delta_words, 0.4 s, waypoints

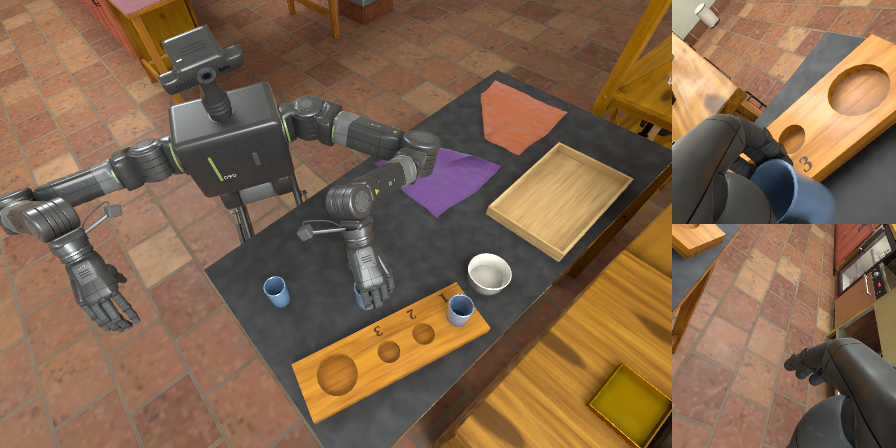R -539 714 338, 0 100 0, 50 0 -86, 96, tips 15 -12 123, 21 106 124, 4 106 125, -13 107 122, -28 104 102. L -16 770 359, 0 100 1, -32 -1 95, 45, tips 16 -15 124, 21 -75 126, 3 -76 126, -12 -69 122, -28 -70 109. Base. Camera 892, -9 81 58, 99 10 0

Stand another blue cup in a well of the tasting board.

R down 1 L right 92 down 2 near 52 tipnear 1 cw 9 close 15t500485498i500506499m501507498r500501500l500500500 B500500500
